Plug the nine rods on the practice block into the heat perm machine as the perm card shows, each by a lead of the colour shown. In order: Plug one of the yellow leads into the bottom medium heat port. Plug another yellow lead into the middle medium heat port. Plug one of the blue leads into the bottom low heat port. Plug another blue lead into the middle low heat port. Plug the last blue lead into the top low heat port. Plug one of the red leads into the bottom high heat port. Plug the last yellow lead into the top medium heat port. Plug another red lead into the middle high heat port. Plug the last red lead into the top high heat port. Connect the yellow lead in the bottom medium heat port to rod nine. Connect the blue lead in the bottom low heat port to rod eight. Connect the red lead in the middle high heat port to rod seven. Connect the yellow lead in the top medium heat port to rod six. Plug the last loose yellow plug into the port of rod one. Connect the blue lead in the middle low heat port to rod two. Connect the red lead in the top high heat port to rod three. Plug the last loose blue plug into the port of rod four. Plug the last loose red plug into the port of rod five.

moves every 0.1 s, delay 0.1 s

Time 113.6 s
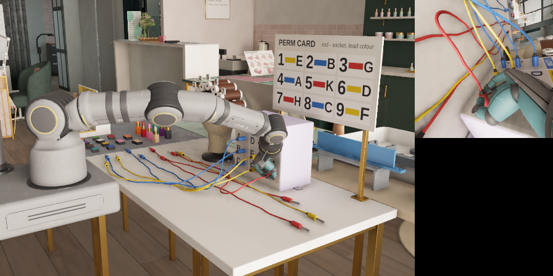C515 R546615568542589520444508583001t517529589i516549591m506537552e475548509

hold
R502498501t501518490i504481487
R499497500t500515492i503483489
R498497499t500513494i503485491
Rt500509496i502489494
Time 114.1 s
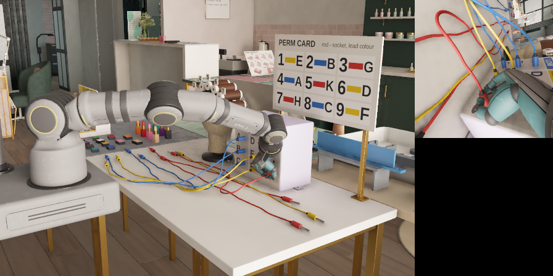C515 R546614568543588520444508583001t517529589i516549592m506537552e475547508

Rt500503498i500496498
Rt501500500i500500499
Rt501499499i500501499
Rt500499499i500501499
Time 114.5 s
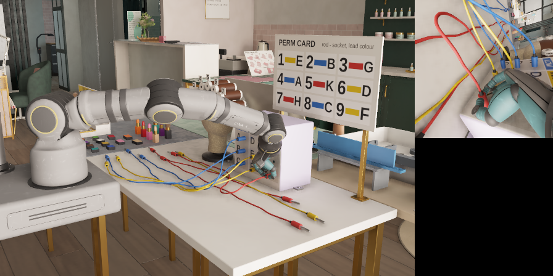C515 R546614568543588520445508583003t517528590i515550592m506537552e475545507

Rt500498500i500502500
Rt499495501i499506500m500500502
Rt498495501i499506500m500499505
R500500500t498497501i499503500m500499507
Rm500499506
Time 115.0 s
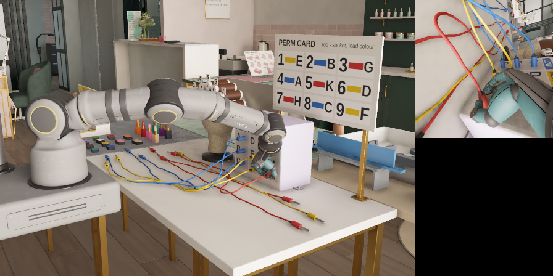C515 R546614568543588520445508583011t516523590i515556592m506537554e475545507

R496494498t499501500m500500505
R489483493500501500500
R487477485501506499500
R491480477501513499500
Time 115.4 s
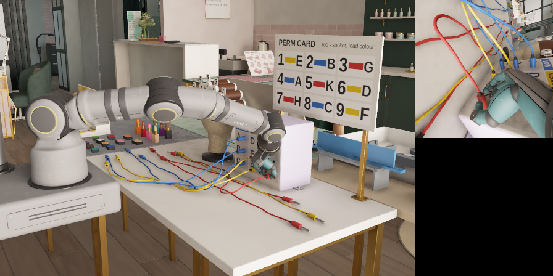C515 R545612568543588520445508583011t515522590i514556592m506536561e475543505

R497487471502519500500
R502493468502523500500
R504495466502524500500
R505495466502525500500
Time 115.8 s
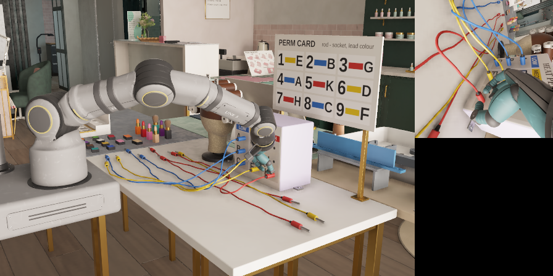C515 R543607559546588513461507592011t515523590i514556592m506536562e471533495

R505495466502525500500
R506496467502525500500
R507497468502525500500
R510498469502525499500
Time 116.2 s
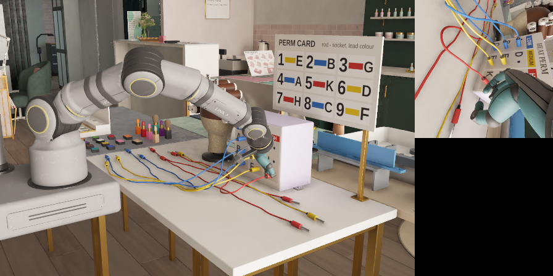C515 R545605546549587500492505600011t515523590i514556592m506536562e465525488

R512499471502525499500m500500501
R514500472502525499500
R516501474502525500500
R518503476502525500500
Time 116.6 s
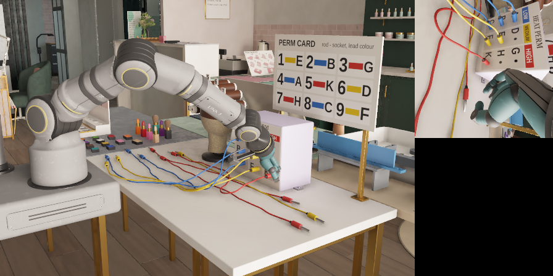C515 R548605537548587490517502599011t515523590i514556592m506536562e463522487

R520504478501523500500
R519504482501521499500
R518504485501518499500
R516504488501517499500
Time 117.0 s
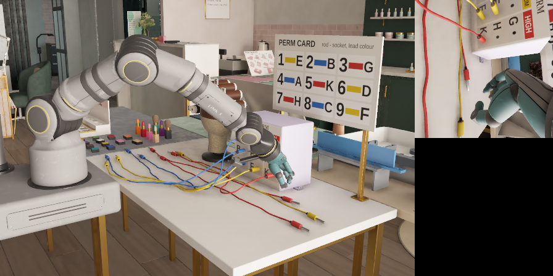C515 R554607529543588479543501590010t515523590i514556592m506536563e464521492

R517505489501516500500
R518506489501516500500
R520506488501517499500
R522507486502520499500e509518502
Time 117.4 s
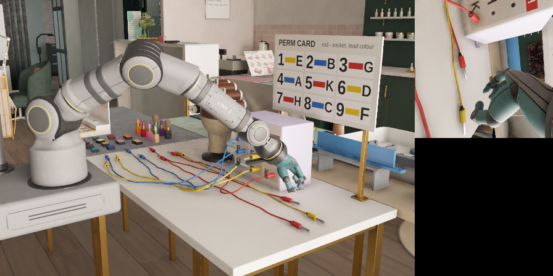C515 R560608525539588473558500581010t515523590i514556592m506536563e466524493

R524506485502521499500e510520504
R522505486501519499500e509518506
R518504489501515499500e507514508
Re504508506
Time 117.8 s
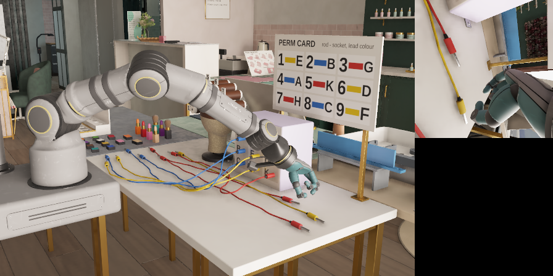C515 R567611520532588466575498566010t515523590i514556592m506536563e469530494

R505501497500504499500
hold
hold
R500499500
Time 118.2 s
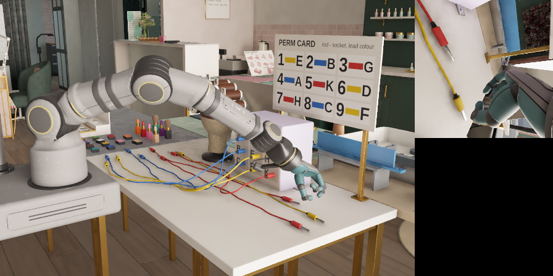C515 R569611519531588464580497560010t515523590i514556592m506536563e470532496

hold
hold
R498504499500503500500
R496510498500507500500
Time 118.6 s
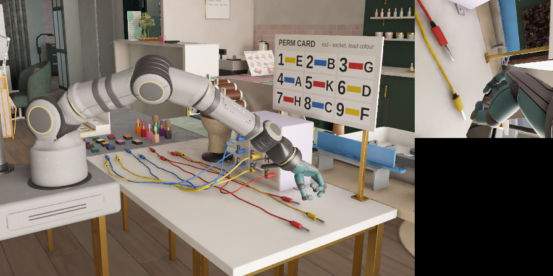C515 R569611519531588464580497560010t515523590i514556592m506536563e470532496

R494515497500510500500e503507499
R494518497500511500500e503511496
R495519498500508500500e504515494
R497520498500505500500e504518492
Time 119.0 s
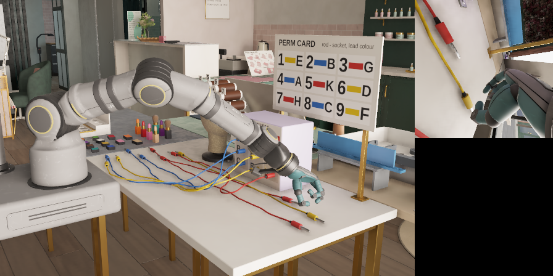C515 R567616518527588461586497552010t515523590i514556592m506536563e471533496

R499519500e503518493
R500518500i500499500e504518495
R500515500t500504501i501495500e502515495
Rt500504500e501511494
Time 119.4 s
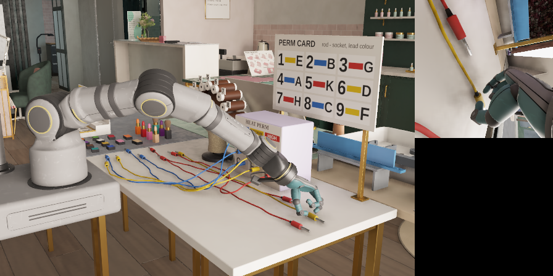C515 R567623518525588460587497549010t515523590i514556592m506536563e472539494

Rt500504500i501495500
Ri500496500e499505494
R500499500
Rt500503498i500495497m500500499
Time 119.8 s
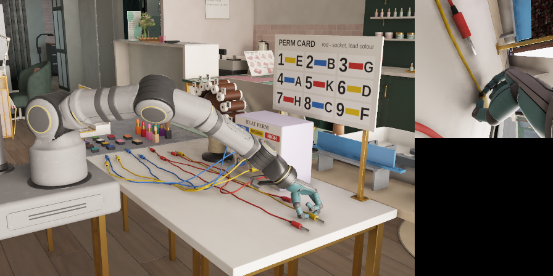C515 R567624518526588460587497549004t515527591i515551592m506536563e472542492

R498490500500498500500t501511493i502488492m500500497
R495479501500496500500t502516491i504484489
R489469503500490500500t501511495i502489494m500500497e489476483
R482465505500484500500t501507497i502491496m500500497e484474475
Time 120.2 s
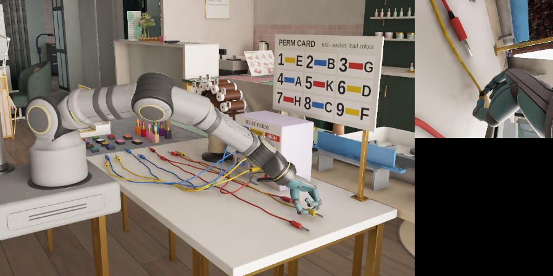C515 R566620518527588461586497552002t515528589i515549591m506536560e472540491

R477465508499479500500i502492496e480472473
R474467511499476500500t501508496i502491495m500500497e479471478
R473471515499475500500t501509496i501490495
R472475518500475501500t501510496i501489494m500500497
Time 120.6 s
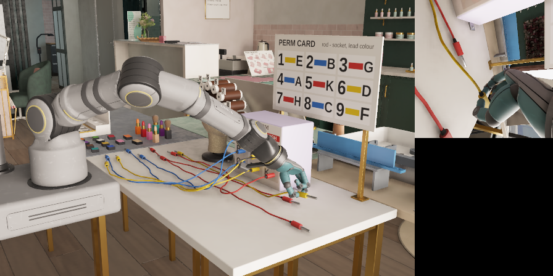C515 R558608521536588468569497572002t515528589i516549591m506537556e464529482

R472480523500475501500t501512495i502488493
R471484527500475501500i503487493m500500498
R472486530500475501500t501511495i502488493m500501498
R472488531500475501500i502489494
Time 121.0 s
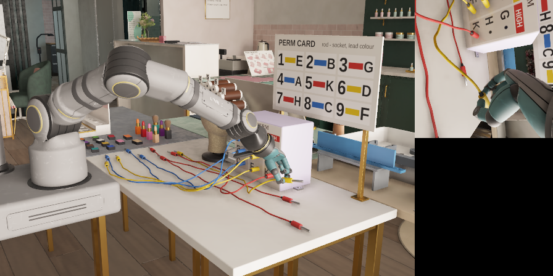C515 R550602528542588478549498587002t514528590i515549592m506537554e461526478

R472488531500475500500t502509496
R472488532500475500500i500490495
R472487532500475500500t502508497i498491495
R472488532500475501500t503507497i498492495e500514492
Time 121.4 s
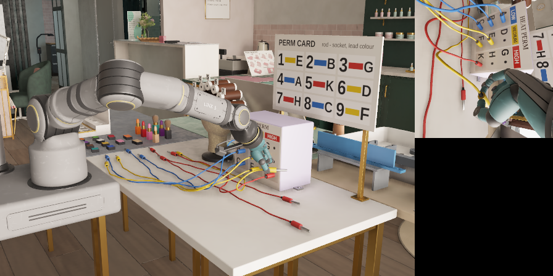C515 R541598539547588490523499597002t514528590i519548592m506538553e458531470

R472488531500475501500i499492495e502508498
R473489531500475500500t502506497i501493496e503501503
R473488532500475500500t501506498e505500506
R473488532500475500500t500504499i500496498e506500507
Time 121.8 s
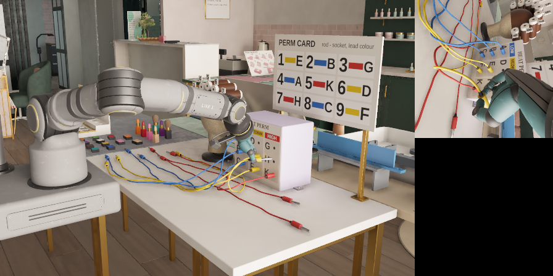C515 R532595549548588503495499600003t515527590i516548592m506538553e458534468

R476490533500475501500t500503499i500497498m500500501e509501511
R480494535499475501500e514502518
R489498539499476501500m500500502e519504527
R497502543500477500500i501496498e523506535
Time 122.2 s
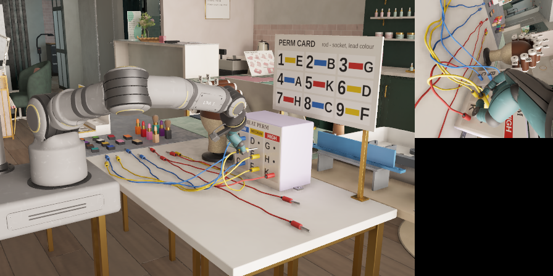C515 R524592561545588516467500595004t515527590i515549592m506537553e461534472

R502505540500480500500t501504498e522505538
R504506534500484500500t501506498i501494498m500500499e518505535
R503504523500489500500t501507498i501493497e512504525
Rt501508497i501492496e506502514
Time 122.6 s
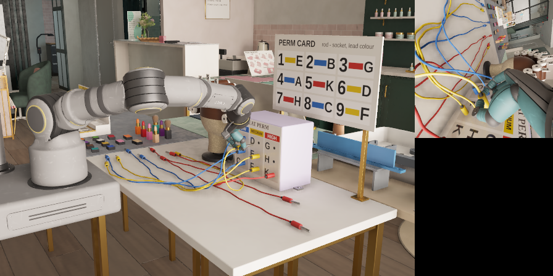C515 R524593573540588525447500585003t515527590i515549592m506538554e468536484

Rm500500499
Rt500504498i501496497
Rt500503499i501496498
Rm500500501
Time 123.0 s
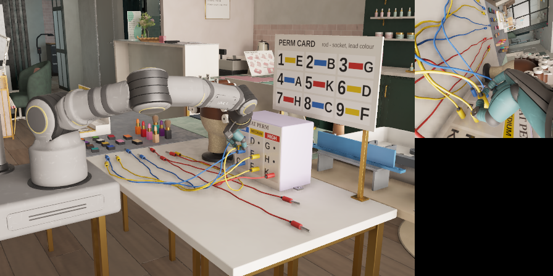C515 R524593575539588526444500583003t515527590i515549592m506537553e469537487

R502500501
R508499505t500504498
R513498508e505500515
R514498509500501500500e505498517
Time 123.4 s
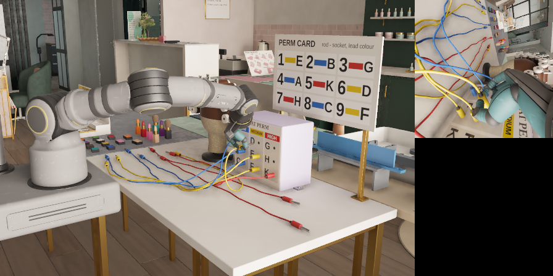C515 R526593576539588526444500583004t515527590i516549592m506538554e470537489

R512499508e504498515
R509499506
R508499505
R505500504
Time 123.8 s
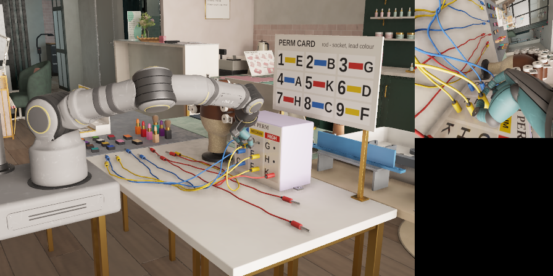C515 R529593579539588526445500584004t515527590i516549592m506538554e471537493

R503500502
hold
hold
R501499500
R502498501t501507497i501493496
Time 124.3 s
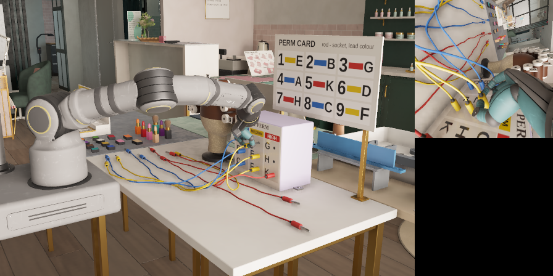C515 R530593579539588526445500584004t515527590i516549592m506538554e472537494

R504498503t502511495i502490494
R507498504m500500499
R509500504
R510501505i500490494
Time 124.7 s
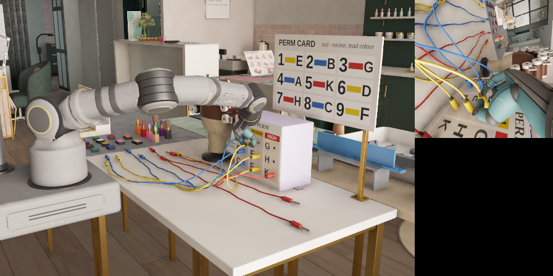C515 R531593580539588526445500584003t515528590i518548592m506538554e472538496

R511501505t501511495i500489493
R513501506t501514494i501487492
R513500506t501515492i503484490
R513499506t501517491i504483488
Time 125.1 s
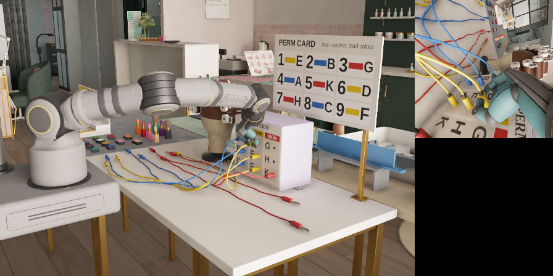C515 R534593582539589526445500583002t516528589i515549592m506537553e473540499

R514500507t501519490i504481486
R515500507t500520489i504479485
R512499505
R508499503i505479484
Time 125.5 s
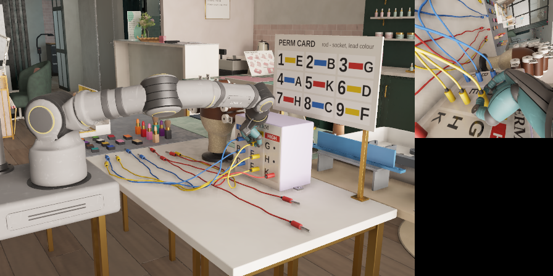C515 R536593584539589526444500583001t517529589i516549592m506537553e474542503

hold
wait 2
R503498501t500516491i504482487
R500497500t499513493i503484490
R499497499t499511495i503486492
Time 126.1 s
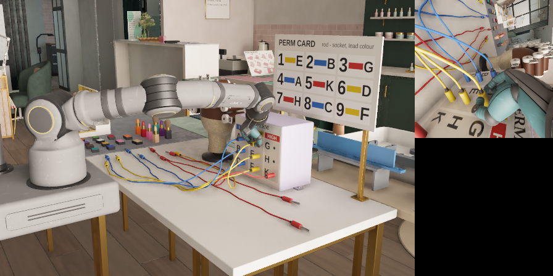C515 R536593584539588526444500583001t518529589i515549592m506537553e474542504

R498497499t499508496i502489494
R500498500t500503499i501496498
R501498500500500500500t501500500i501500500
Rt501499500i500501500
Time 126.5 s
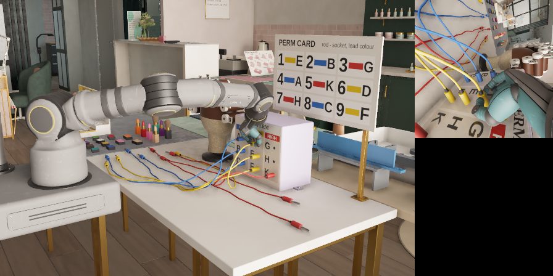C515 R536593583539588526445500584002t517528590i516549593m506537553e474541502

Rt500499499i499502499
Rt499498499i499502499
Rt499495500i499506499m500500501
Rt498494501m500499505
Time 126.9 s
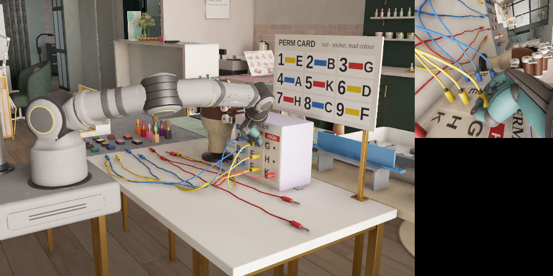C515 R536593584539588526445500583006t517526589i515553592m506537553e474541502

Rt498497501m500499506
Ri500501500m500499506e500495503
R500500500i500499500m499500505e498488506
Re496481510
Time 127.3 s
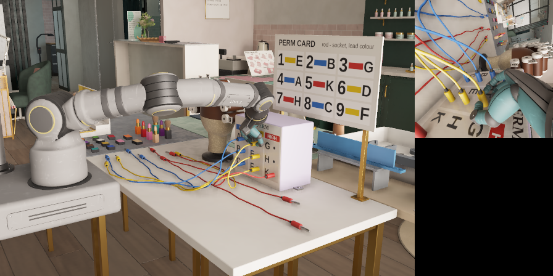C515 R536593584539588526445500583011t515522590i514557592m505536560e474540503

Re495479512
Re495479514
R499497499e494480513
R494489494500501500500e492478499
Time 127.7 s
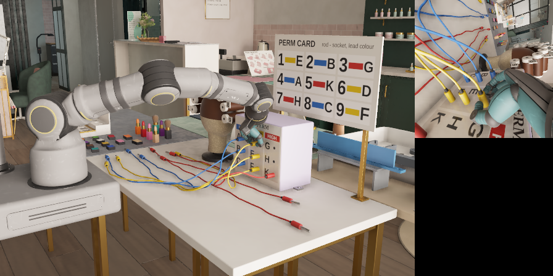C515 R536593584539588526445500583011t515522590i514556592m505536562e473535506

R489482488500502500500e490478484
R491484477500508500500e489478472
R497493469500514500500e487479470
R504503464500520500500t499500501
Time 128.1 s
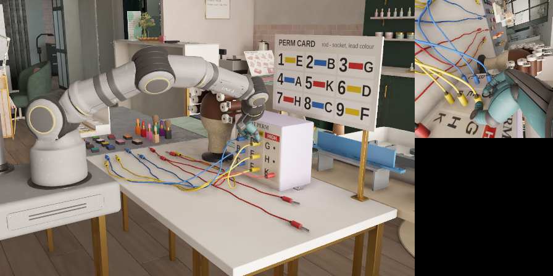C515 R534588578541588523451500587011t515522590i514556592m505536562e469526501

R508509462501522500500
R510512460501524500500t499500500
R510513460501524500500
R510513460500524500500
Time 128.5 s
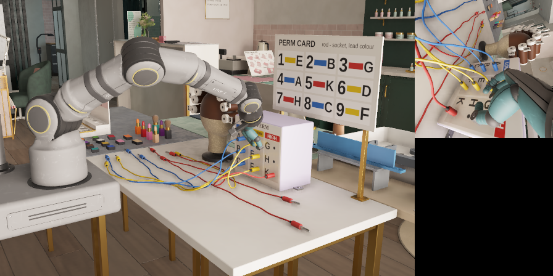C515 R536591566545588514472499596011t514522591i514556592m505536562e465522494

R511513460500523500500
R511513460500523500500
R511513460500524500500
R511513460500524500500
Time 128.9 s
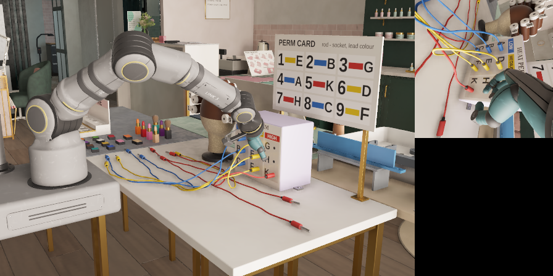C515 R541596551547588500502499600011t514522590i514556592m505536562e461518488

R511513461500524500500
R512512461501524500500
R512513461501524500500
R512513461500524499500
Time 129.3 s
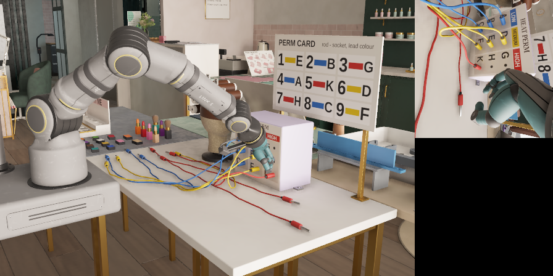C515 R544601538545588488529498596011t514522590i514556592m505536562e459516487

R512512462500523499500
R510510469500519499500
R508507476500514500500
R506506482500511500500
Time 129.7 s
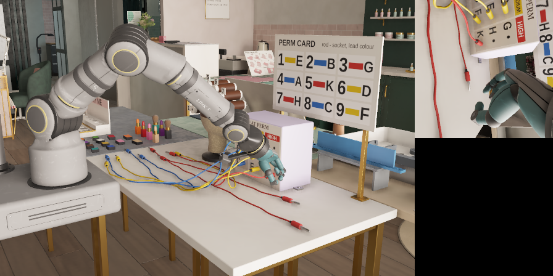C515 R548604527543588479549497587011t514522590i514556592m505536562e459515488

R505504485500509500500
R505505485500509500500
R507506480500512500500
R509509472500517500500
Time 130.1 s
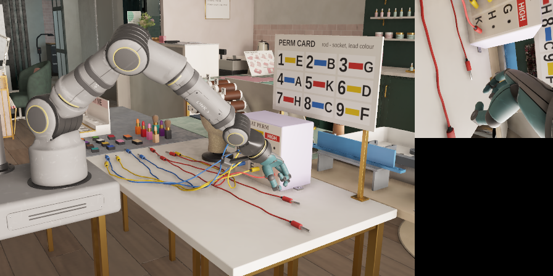C515 R549606522540588475558497581011t514522590i514556592m505536562e460515490

R511511465500521500500
R512513463499523501500e506515488
R510513467499520501500e505517485
R508509474500516501500e504516484
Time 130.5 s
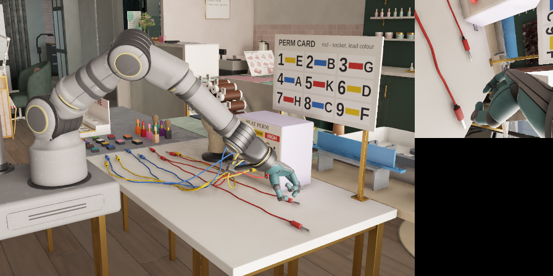C515 R553610509533588466576497564011t514522590i514556592m505536562e461519487

R505505483500511500500e502511488
R503502491500506500500e501506493
hold
hold
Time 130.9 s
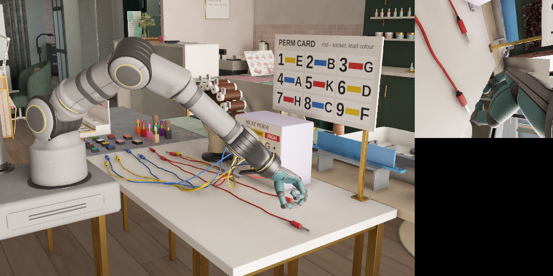C515 R554611505529588463582497557011t514522590i514556592m505536562e462522484

hold
R500511500e503512492
R500522500e505523485
R500528500e505531480
R500526500e504531481
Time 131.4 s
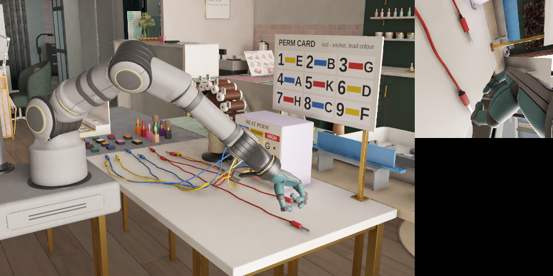C515 R554616505529588463582497557011t514522590i514556592m505536562e463527481

R500522500e503526486
R500519500t500503500i500497500e503520491
R500514501t501505500i501495500e503515495
Ri501495500
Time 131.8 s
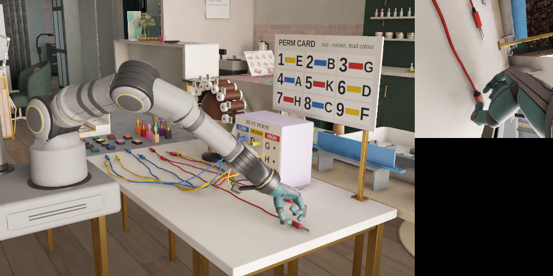C515 R554622505529588463582497557010t514523590i514556592m505536562e464534477

Ri500495500
R500500500i500496500
R500499500t500498500i500499500
R500497500t501505497i502492496m500500499
